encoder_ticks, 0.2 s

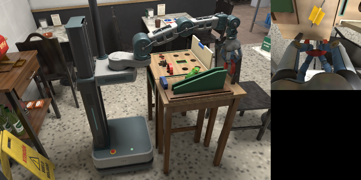R joints 24 -23 64 33 3 73 -52, 799 -88 132, 18 -2 -98, 66 74 11, 30, tips 0 -24 156, 25 0 156, 0 25 156, -25 0 156. Torso joints 593. Base. Camera 71 -1176 761, 6 81 -58, 99 -12 -6
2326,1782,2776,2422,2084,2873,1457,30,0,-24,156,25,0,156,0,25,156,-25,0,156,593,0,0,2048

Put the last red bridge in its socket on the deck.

2287,1815,2709,2407,2116,2955,1429,15,0,-5,146,-6,0,139,0,-5,139,6,0,138,594,0,0,2048
